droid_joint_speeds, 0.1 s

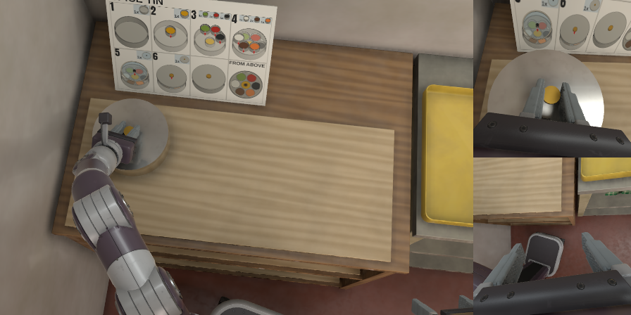R joints 39 -2 1 139 37 47 93, 310 -265 279, 30 32 -90, 41 -90 -18, 94. L joints 51 36 36 78 99 32 43, 484 525 108, 72 5 -69, 7 -100 0, 27. Torso joints 713. Base. Camera 126 115 1423, 28 9 -96, 35 -94 1

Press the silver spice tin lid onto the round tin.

[-0.01, 0.00, 0.00, 0.00, 0.00, 0.00, 0.01, 0.00, 0.00, 0.02, 0.01, -0.02, 0.02, 0.00, -0.02, 0.82, -0.001, 0.000, 0.000, 0.00]
